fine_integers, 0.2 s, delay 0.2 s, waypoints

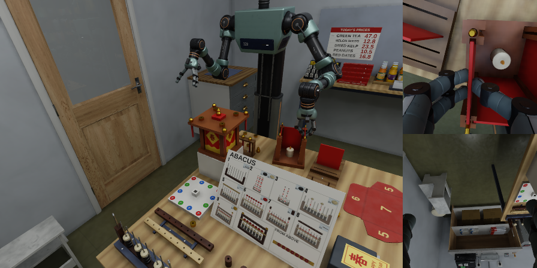R 541 -238 378, 56 0 -83, 0 100 0, 126, tips 0 -75 146, 12 74 147, -12 74 147. L 409 445 169, -3 7 -100, 29 -95 -8, 0, tips 0 9 144, 12 -7 146, -12 -7 146. Base. Camera 1465 702 795, -63 -58 -52, -64 76 -8
54136,-23826,37830,13,25423,-28,12610,0,-7491,14557,1151,7366,14673,-1151,7366,14673,40946,44510,16949,-30332,-4498,370,0,0,850,14419,1152,-688,14571,-1152,-672,14616,0,0,0

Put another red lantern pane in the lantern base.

54149,-23801,37820,-5,25396,-30,12610,0,-7487,14559,1152,7360,14675,-1152,7360,14675,40957,44517,15747,-30312,-4500,322,0,0,-998,13409,1152,696,13906,-1151,809,13841,20,-16,0
